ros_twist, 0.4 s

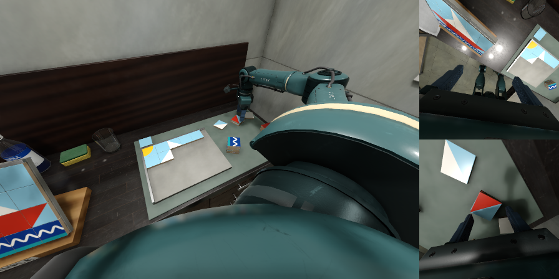R 411 -608 53, 0 0 -100, 73 -68 0, 72. L 462 122 375, 0 0 -100, 1 -100 0, 110. Base. Head -45 46. Camera 86 -57 500, 49 -49 -72, -70 -71 0

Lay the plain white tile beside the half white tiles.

right_twist: {linear: {x: -0.023, y: -0.162, z: -0.004}, angular: {x: 0.00, y: 0.00, z: -0.17}}
right_gripper: {position: 0.072}
left_twist: {linear: {x: 0.000, y: 0.000, z: 0.000}, angular: {x: 0.00, y: 0.00, z: 0.00}}
left_gripper: {position: 0.110}
cmd_vel: {linear: {x: 0.000, y: 0.000}, angular: {z: 0.000}}
head: {pan: 0.00, tilt: 0.00}
